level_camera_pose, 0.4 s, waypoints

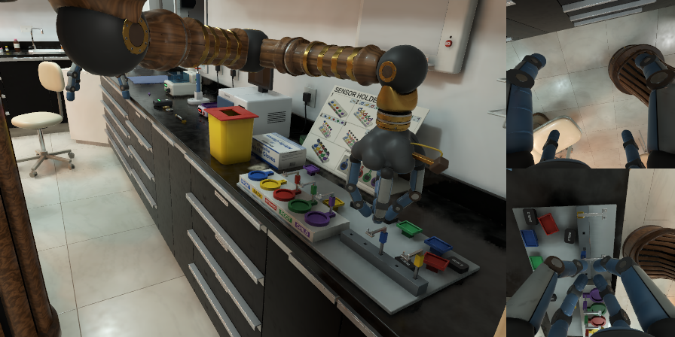R 269 361 656, 3 100 3, -96 2 29, 21, tips 0 -21 179, 20 0 179, 0 20 179, -20 0 179. L -485 242 1184, 0 100 0, 90 0 -45, 195, tips 0 110 179, 110 0 179, 0 -110 179, -110 0 179. Base. Camera 506, 1 39 92, 100 -4 0
R567590414503600503404502529021t500500500i500500500m500500500r500500500 L379560546500600500590500455195t500500500i500500500m500500500r500500500 B500500500

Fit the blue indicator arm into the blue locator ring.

R568591413504600502404503529021t500499499
